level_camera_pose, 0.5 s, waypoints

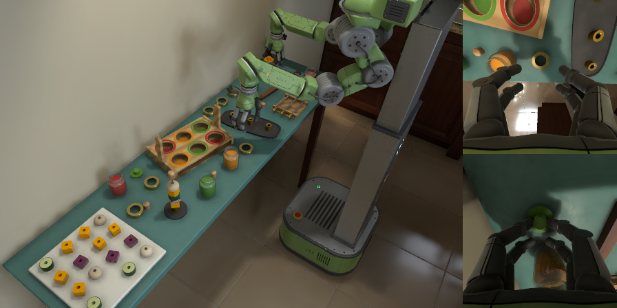R 247 1106 1800, 0 100 1, 76 1 -64, 19, tips 18 -16 147, 18 18 147, -18 16 147, -18 -17 147. L 83 982 1170, 0 100 0, 58 0 82, 59, tips 18 38 146, 18 -38 147, -18 -38 147, -18 38 147. Base. Camera 1131, 2 70 71, 100 -3 0
R562776700500600501576501436019t500500500i500500500m500500500r500500500 L521746542500600500558500582059t500500500i500500500m500500500r500500500 B500500500

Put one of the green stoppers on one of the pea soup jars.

R562777700500600501576501436000t500529484i500460477m500462478r500538478 L521746542500600500558500582060
